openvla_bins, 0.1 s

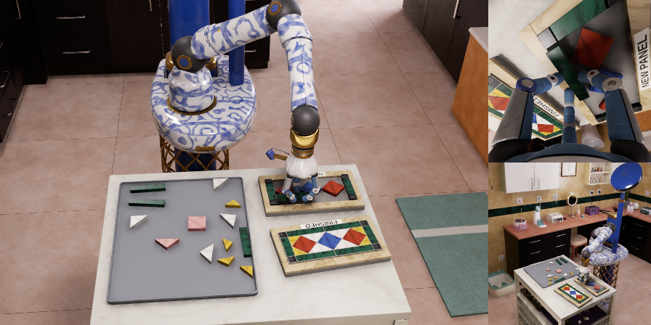R 153 92 1742, -1 79 61, 81 -35 48, 24, tips 0 -19 146, 20 11 147, -16 9 146. Base. Camera 2001, 1 -79 -61

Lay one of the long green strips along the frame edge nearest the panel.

128 129 129 129 127 129 17 128 128 128 128 128 128 128 128 128 128 128 128
